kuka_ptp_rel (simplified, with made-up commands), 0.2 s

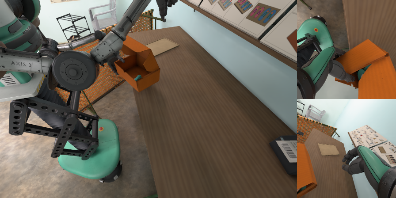R joints 68 10 -27 69 70 -79 -35, 611 1 1193, 15 31 -94, 35 87 35, 6, tips 15 36 125, 24 57 125, 6 57 125, -10 41 66, -21 39 60. L joints -9 19 -1 117 50 -79 130, 409 133 895, 47 -85 -23, 13 -19 97, 80, tips 14 0 125, 20 -99 126, 4 -91 126, -13 -92 122, -28 -94 108. Torso joints 344. Base. Camera 409 -581 1369, 13 65 -75, 97 -25 -4

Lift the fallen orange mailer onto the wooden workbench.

R: PTP_REL {A1 0.08, A2 -0.07, A3 -0.01, A4 -0.28, A5 0.01, A6 0.04, A7 -0.14}
R: GRIP(5.5)
L: PTP_REL {A1 0.16, A2 -0.07, A3 -0.14, A4 -0.23, A5 -0.09, A6 0.06, A7 -0.01}
L: GRIP(65.4)
SET_base({forward -0.1, left -0.2, turn_left -0.05})
